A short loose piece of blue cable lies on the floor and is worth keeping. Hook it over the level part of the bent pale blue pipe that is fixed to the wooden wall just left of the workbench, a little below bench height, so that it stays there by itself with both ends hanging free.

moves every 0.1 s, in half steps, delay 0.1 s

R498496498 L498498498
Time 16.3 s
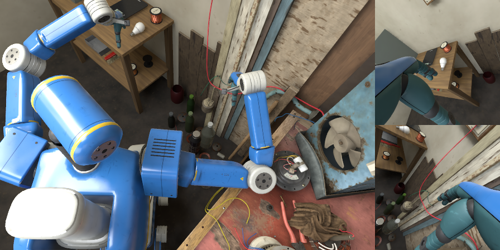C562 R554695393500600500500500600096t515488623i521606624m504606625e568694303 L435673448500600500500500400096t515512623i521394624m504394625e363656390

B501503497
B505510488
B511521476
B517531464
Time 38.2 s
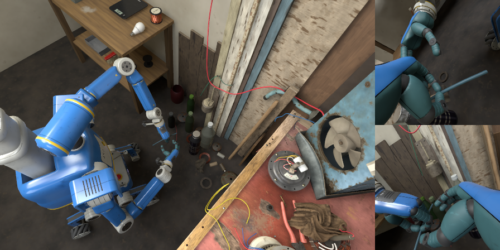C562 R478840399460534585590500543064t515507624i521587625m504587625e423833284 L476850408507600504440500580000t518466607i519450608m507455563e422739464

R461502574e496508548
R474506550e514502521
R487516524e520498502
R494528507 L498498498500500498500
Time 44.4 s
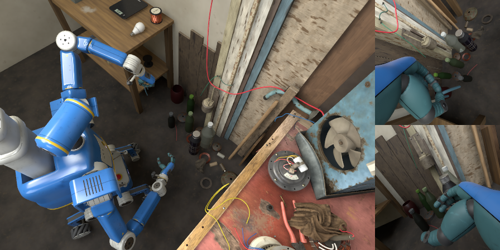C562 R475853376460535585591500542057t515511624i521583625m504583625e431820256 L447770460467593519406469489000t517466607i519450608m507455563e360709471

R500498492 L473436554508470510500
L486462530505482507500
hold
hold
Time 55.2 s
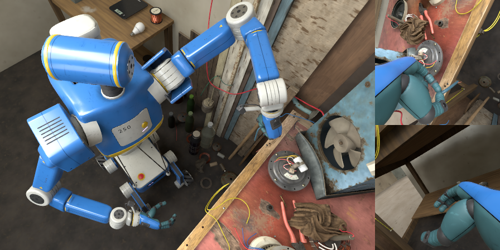C562 R489778286572534560564500423057t515511624i521583625m504583625e362745300 L574682344503589546447462576000t517466607i519450608m507455563e552632423

hold
L511498515
L529498530
L558500555500498500500
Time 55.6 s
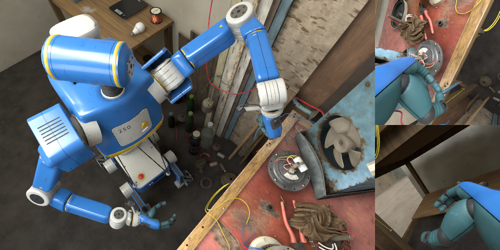C562 R489778286572534560564500423057t515511624i521583625m504583625e362745300 L575682345503589546447462576000t517466607i519450608m507455563e552633424

L583502576500496500500
L597504593
L603504598500496500500
L604504601
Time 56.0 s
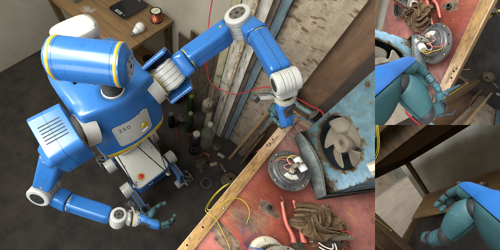C562 R489778286572534560564500423057t515511624i521583625m504583625e362745300 L589683357502589546446462575000t517466607i519450608m507455563e552641432

L604504599500496498500
L604504590
L606504583
L608506569502498498500
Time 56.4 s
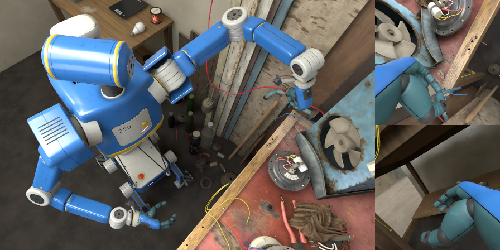C562 R489778286572534560564500423057t515511624i521583625m504583625e362745300 L613684378500589545444463574000t517466607i519450608m507455563e552648438

L607508554
L603508543
L599508536
L585508532
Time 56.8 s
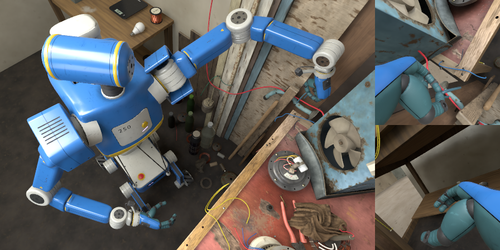C562 R489778286572535560564500423057t515511624i521583625m504583625e362745300 L632686388500589546443462573000t517466607i519450608m507455563e555645432

L568508526
L547506520
L528502514
L511498506
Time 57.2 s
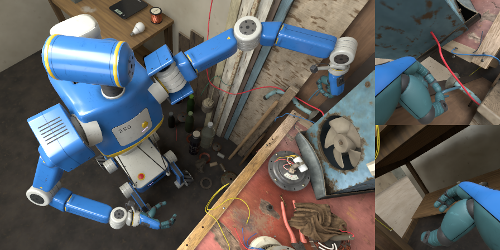C562 R489778286572535560564500423057t515511624i521583625m504583625e362745300 L647689394500589546443462573000t517466607i519450608m507455563e560645420

hold
hold
hold
L498496500
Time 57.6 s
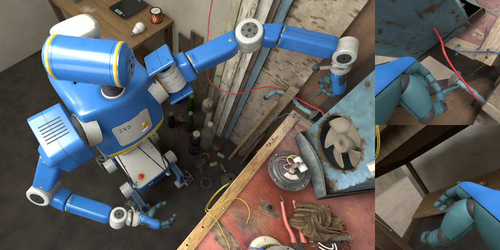C562 R489778286572535560564500423057t515511624i521583625m504583625e362745300 L648689395500589546443462573000t517466607i519450608m507455563e560645419

hold
hold
hold
hold
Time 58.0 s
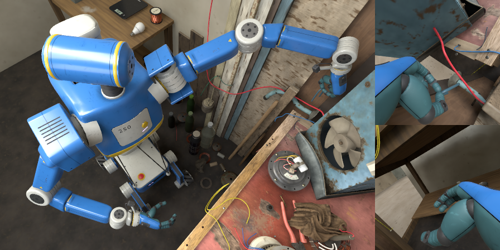C562 R489778286572535560564500423057t515511624i521583625m504583625e362745300 L648689395500589546443462573000t517466607i519450608m507455563e560645419

hold
L502504502
L507516504
L513536505
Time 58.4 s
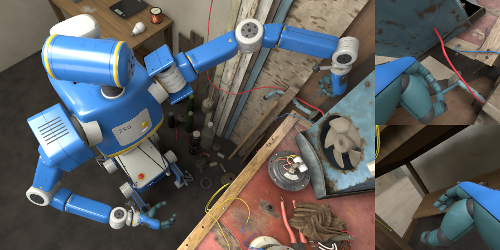C562 R489778286572534560564500423057t515511624i521583625m504583625e362745300 L649689395500589546443462573000t517466607i519450608m507455563e561645419

L514554503
L507572504e506516499
L502580502
L495578503
